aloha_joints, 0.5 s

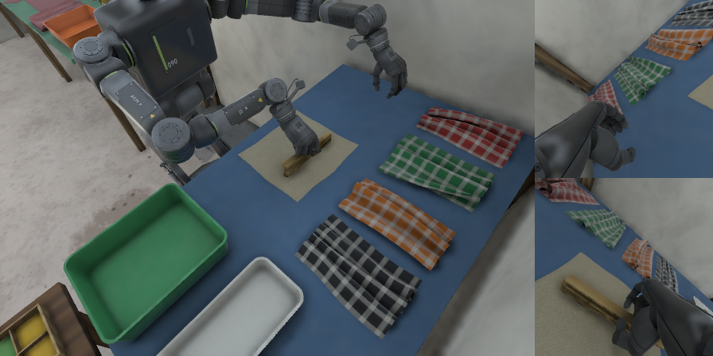R joints 71 6 -84 86 31 -86 81, 520 66 36, 1 0 -100, 100 -4 1, 10, tips 18 29 107, 18 64 107, 6 45 63, -10 43 56, -22 42 50. L joints 61 55 -49 79 64 -63 9, 600 391 101, 0 0 -100, -99 14 0, 35, tips 15 -22 125, 21 -71 126, 4 -72 125, -12 -72 122, -27 -74 109. Torso joints 273. Base. Camera 918 -437 740, -48 39 -79, 74 66 -12
[1.064, 0.957, -0.851, 1.382, 1.116, -1.099, 0.155, 0.36, 0.015, -0.022, 0.125, 0.021, -0.071, 0.126, 0.004, -0.072, 0.125, -0.012, -0.072, 0.122, -0.027, -0.074, 0.109, 1.242, 0.106, -1.463, 1.495, 0.539, -1.494, 1.418, 0.11, 0.018, 0.029, 0.107, 0.018, 0.064, 0.107, 0.006, 0.045, 0.063, -0.010, 0.043, 0.056, -0.022, 0.042, 0.050, 0.273, 0.000, 0.000, 0.000]

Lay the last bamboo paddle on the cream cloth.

[1.065, 0.957, -0.851, 1.381, 1.116, -1.099, 0.155, 0.36, 0.015, -0.022, 0.125, 0.021, -0.071, 0.126, 0.004, -0.071, 0.125, -0.012, -0.072, 0.122, -0.027, -0.073, 0.109, 1.217, 0.102, -1.477, 1.471, 0.514, -1.466, 1.422, 0.00, 0.018, 0.034, 0.105, 0.018, 0.059, 0.106, 0.006, 0.045, 0.063, -0.011, 0.042, 0.056, -0.022, 0.042, 0.050, 0.273, 0.000, 0.000, 0.000]
